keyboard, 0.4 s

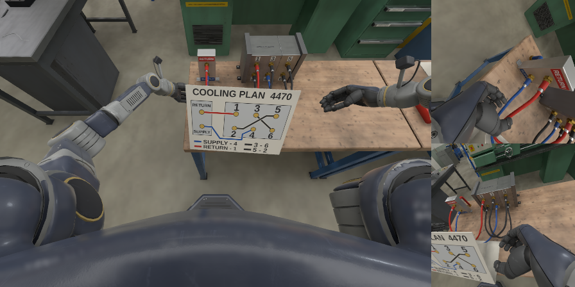R 395 473 358, -75 65 -12, 17 37 91, 29, tips 15 25 125, 21 69 125, 3 69 125, -12 70 122, -28 71 109. L -95 607 551, 94 28 20, 35 -84 -42, 30, tips 15 -24 124, 21 -69 125, 4 -69 125, -13 -70 121, -27 -72 109. Base. Head 0 66. Camera 1580, 0 91 41, 100 0 0

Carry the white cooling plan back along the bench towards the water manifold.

R> a20 f31 s6 e1 x1 L> a15 r9 s37 i6 e9 j5 x1
